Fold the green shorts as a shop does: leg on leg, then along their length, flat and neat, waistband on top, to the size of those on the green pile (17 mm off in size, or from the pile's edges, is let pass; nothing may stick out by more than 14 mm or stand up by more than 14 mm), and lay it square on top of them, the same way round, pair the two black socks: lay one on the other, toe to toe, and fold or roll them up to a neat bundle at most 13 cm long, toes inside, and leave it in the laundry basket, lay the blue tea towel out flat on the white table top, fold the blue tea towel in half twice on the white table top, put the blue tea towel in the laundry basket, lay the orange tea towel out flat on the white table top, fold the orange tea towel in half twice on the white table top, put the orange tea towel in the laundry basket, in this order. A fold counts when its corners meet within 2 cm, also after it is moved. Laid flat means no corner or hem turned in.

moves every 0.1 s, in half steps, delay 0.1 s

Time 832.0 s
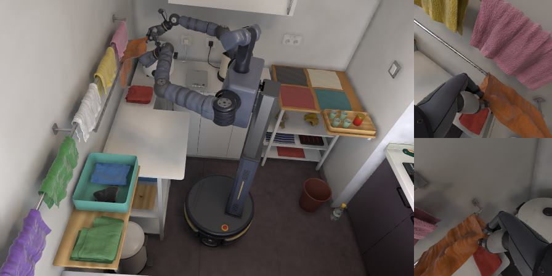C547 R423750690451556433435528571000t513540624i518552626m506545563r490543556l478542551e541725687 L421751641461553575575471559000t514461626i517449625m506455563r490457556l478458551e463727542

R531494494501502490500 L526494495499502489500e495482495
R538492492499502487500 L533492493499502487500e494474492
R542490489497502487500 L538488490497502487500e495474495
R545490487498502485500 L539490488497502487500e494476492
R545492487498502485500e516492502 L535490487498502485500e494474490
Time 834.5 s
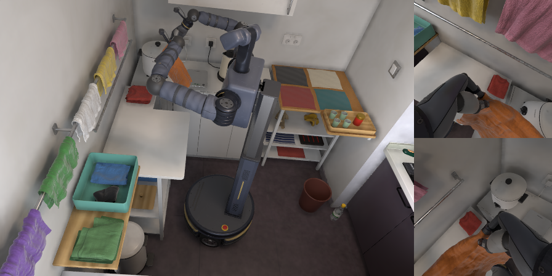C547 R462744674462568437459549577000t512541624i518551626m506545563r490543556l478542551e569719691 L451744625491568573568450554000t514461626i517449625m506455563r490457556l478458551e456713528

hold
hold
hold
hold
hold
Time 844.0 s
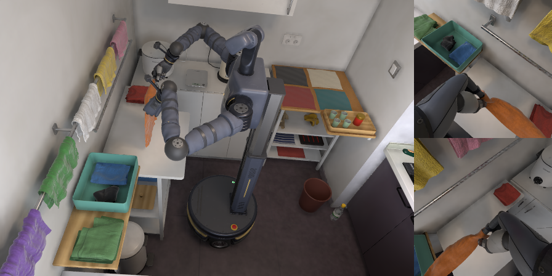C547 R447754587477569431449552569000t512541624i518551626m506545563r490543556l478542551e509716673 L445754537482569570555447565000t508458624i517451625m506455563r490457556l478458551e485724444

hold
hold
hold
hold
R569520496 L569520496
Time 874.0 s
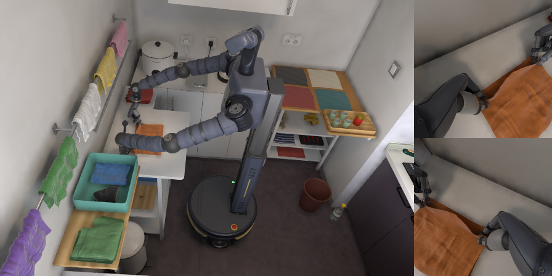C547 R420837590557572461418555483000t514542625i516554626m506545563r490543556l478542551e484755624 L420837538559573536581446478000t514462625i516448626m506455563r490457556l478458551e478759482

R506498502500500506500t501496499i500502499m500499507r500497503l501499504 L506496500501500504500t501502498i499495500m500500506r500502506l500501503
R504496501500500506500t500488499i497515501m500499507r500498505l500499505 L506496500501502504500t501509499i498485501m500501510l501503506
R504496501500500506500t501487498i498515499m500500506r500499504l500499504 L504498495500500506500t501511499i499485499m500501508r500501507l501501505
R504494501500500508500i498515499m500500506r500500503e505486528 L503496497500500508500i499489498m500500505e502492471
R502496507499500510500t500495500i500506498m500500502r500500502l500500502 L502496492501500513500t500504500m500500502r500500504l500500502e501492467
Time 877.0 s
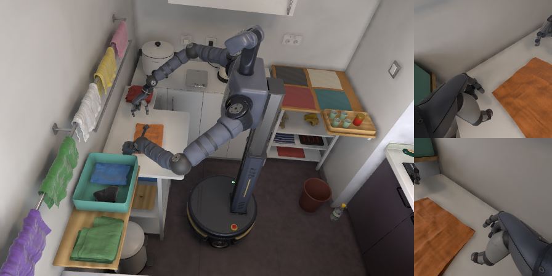C547 R420828602516594469404508475052t515502625i515594626m506544574r490540566l479539560e497743658 L424826524513594532596495474027t515482624i515424625m506456574r490460566l478461560e490751445

R506496479512478508500 L545494496490508514500
R506498477512478508500 L545494496490508514500
R506496477515478506500 L545494494490508514500
R508496477515478506500 L548496492490508514500
R509496475512478508500e485486488 L548496492490508514500e524502480
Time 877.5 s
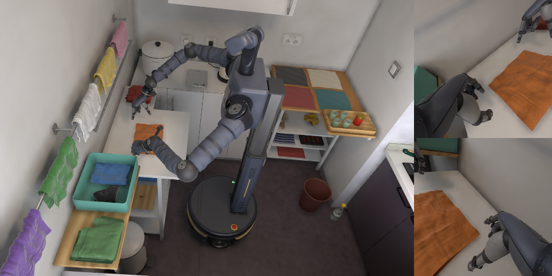C547 R422827597515598484410506456068t515490624i515602625m506544574r490540566l479539560e494741655 L435825522503598522594505467028t515483624i515424625m506456574r490460566l478461560e497753439

R511500476512478508500 L548498492490508514500
R509500475513478506500 L550500493490508514500
R512500472513478506500 L550500493488508513500
R512498472513478506500 L552500492488508513500
R512500472512478508500 L552500492492506514500
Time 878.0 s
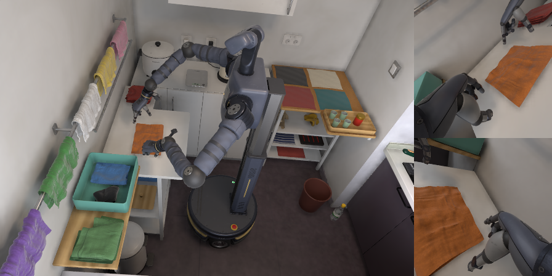C547 R424826591510599498421507440068t515490624i515602625m506544574r490540566l479539560e490738652 L447824520491599512590513460028t515483624i515424625m506456574r490460566l478461560e505755433

R512500472507478506500 L553502490498504516500
R514500471501480504500 L556504486503502518500
R518502465497480503500 L559508483508502517500e553506473
R519504460497478503500 L561510482510500517500
R522506458497478503500 L561512482509500519500
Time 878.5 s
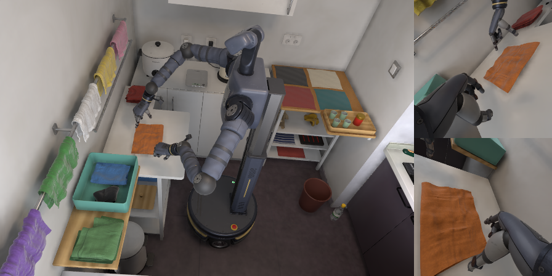C547 R428827583505600505434506425068t515490624i515602625m506544574r490540566l479539560e489738649 L461825517477597512586526456028t515483624i515424625m506456574r490460566l478461560e517757427

R522508458495480503500 L562516480509500519500
R521508460495480503500 L564518480509500519500
R521510462495480503500e495512486 L564518480509500519500
R519514468496480501500 L562520484509500519500
R515516475495480503500 L560522485509500519500
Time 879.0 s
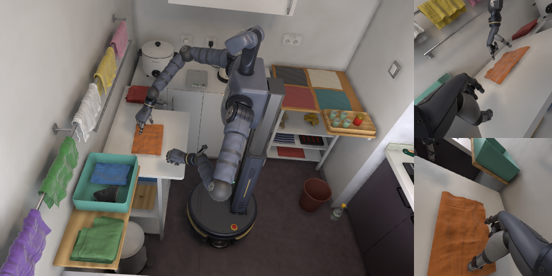C547 R433829572501600501449502414068t515490624i515602625m506544574r490540566l479539560e488742646 L478828512460590519580544460028t515483624i515424625m506456574r490460566l478461560e533759422

R509518484497480503500 L559524489509502519500e527512501
R507520491498484501500 L554522494510502517500
R503524497 L540518499508500515500
R500526500 L529516500506500510500
R498518499 L515510500
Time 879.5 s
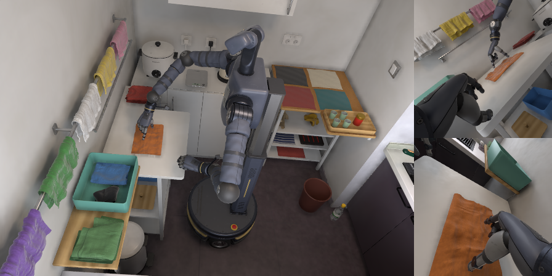C547 R436834568500600499463499407068t515490624i515602625m506544574r490540566l479539560e489748644 L492834510447580527572559464028t515483624i515424625m506456574r490460566l478461560e540763422

R500506500
L500500500
hold
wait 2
R499506502500498500500
R499512502
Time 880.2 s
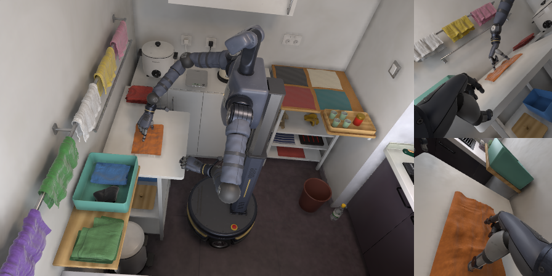C547 R436836568500600499462499407068t515490624i515602625m506544574r490540566l479539560e489750643 L494835510445579528571561464028t515483624i515424625m506456574r490460566l478461560e541764423

R500516500
R498514499499500502500
R500514500
R500512500
hold
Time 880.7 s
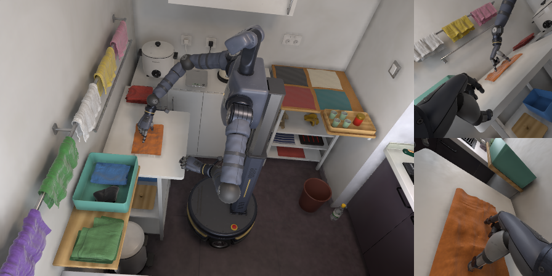C547 R435840568499600499463499407068t515490624i515602625m506544574r490540566l479539560e490753642 L494835510446579528571561464028t515483624i515424625m506456574r490460566l478461560e541764423

hold
R499506502i500503499
hold
R501506502i500503499
R503506503500506500500i500503499
R506506502498512499500t500502501
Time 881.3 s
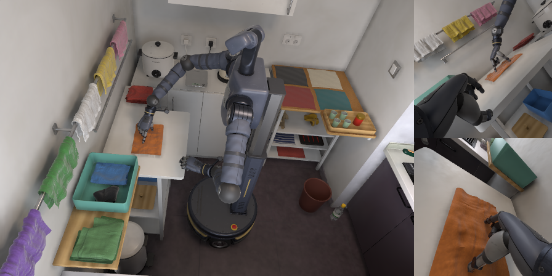C547 R435840568499600499463499407070t515489623i515603625m506544574r490540566l479539560e490753641 L494835510445579528571561464028t515483624i515424625m506456574r490460566l478461560e541764423

R508506500498516499500e493478504
R513506499500522500500e489468503
R517506498500526500500t503504501i500496501e489470501
R519506497498526499500t503508503i500491503m500499498r500500498l500500498e502490509
R519506497496526499500i500491503m500500497r500500497l501500497e516518517
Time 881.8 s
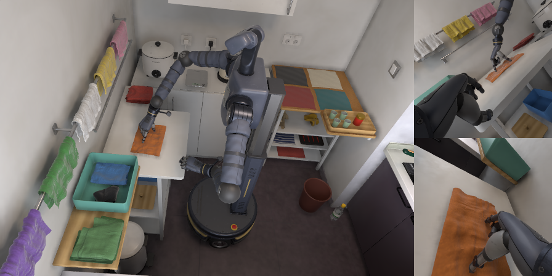C547 R437840567499600500447499415069t512489623i515604624m506544574r490540566l479539560e487747641 L494835510445579528571561464028t515483624i515424625m506456574r490460566l478461560e541764423

R519506497498528499500t503508502i500492502m500500497e529542523
R519508497500528500500t503505502i500496501m500500497r500500497l501500497
R517508498500530500500t503502501i501500500m500500497l500501498
R517510498498530499500t503500500i500502499m500500499
R519510497500528500500t503499500i500503499r500501500l500500501
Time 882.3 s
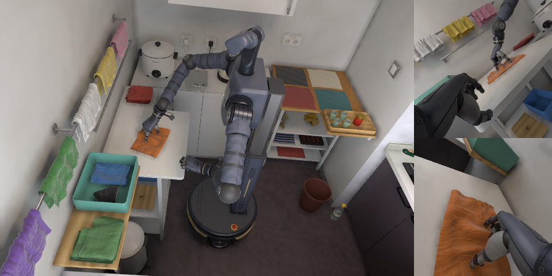C547 R441840566499600499427499431060t512495625i515596627m506544569r490540562l479540555e493755646 L494835510445579528571561464028t515483624i515424625m506456574r490460566l478461560e541764423

R522510496500528500500m500500502r500500501
R520508495500528500500i500504499r500500502l500500502
R520508495500528500500t503500500m500500502
R522508494500528500500l500500501
R522508494500530500500m500500501r500500501
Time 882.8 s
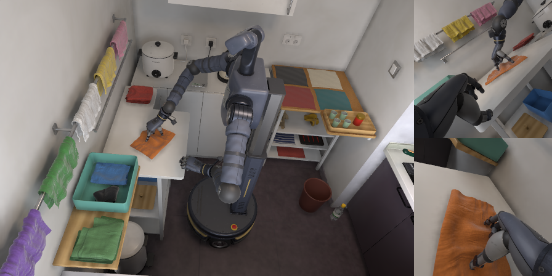C547 R445840565499600500414499449063t512493624i515598626m506544571r490540563l479540557e499765646 L494835510445579528571561464028t515483624i515424625m506456574r490460566l478461560e541764423

R522506494500530500500m500500501
R523506492500528500500l500500501
R523508492499528502500m500500501e512524485
R523506492499528502500
R523508492500528500500r500500501
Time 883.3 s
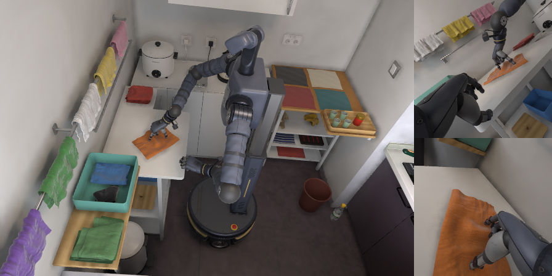C547 R451840563498600500403498475064t512493624i515599626m506544573r491540564l478539558e503772643 L494835510445579528571561464028t515483624i515424625m506456574r490460566l478461560e541764423

R524508490500528500500
R526506488500528500500
R528506489500528500500
R527508491500528500500
R528506489500528500500
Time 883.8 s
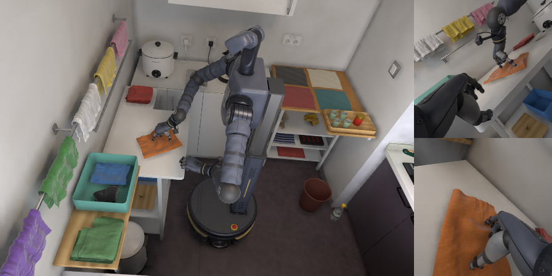C547 R457840560499600500400499500064t513493624i515600626m506544573r491540565l478540559e506778638 L494835510445579528571561464028t515483624i515424625m506456574r490460566l478461560e541764423

R530506488500528500500
R530508488499526502500
R533508486502526501500e510520470
R535508487502526501500e509520467
R535508487502526501500
